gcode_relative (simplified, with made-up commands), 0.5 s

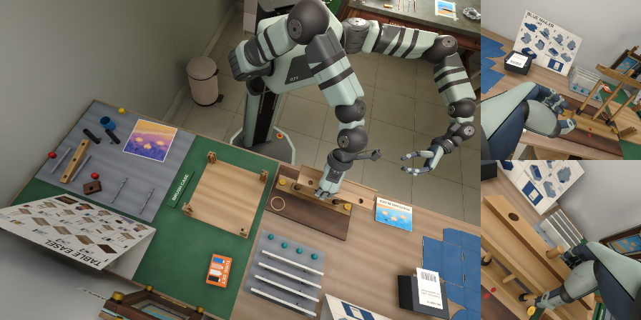R 533 -115 283, -16 18 -97, 73 -64 -24, 58, tips 12 -3 105, 17 68 105, 3 68 105, -11 68 102. L 556 205 250, -39 -85 -36, -92 30 26, 20, tips 12 -23 105, 18 -55 105, 3 -55 105, -10 -56 102. Base. Camera 640 -471 962, -38 18 -91, 36 93 3

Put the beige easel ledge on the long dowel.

T1 G91 G1 X-3.2 Y2.8 Z-16.2 A0.0 B0.0 C0.0 S43.5
T2 G91 G1 X0.0 Y0.0 Z0.0 A0.0 B0.0 C0.0 S19.1
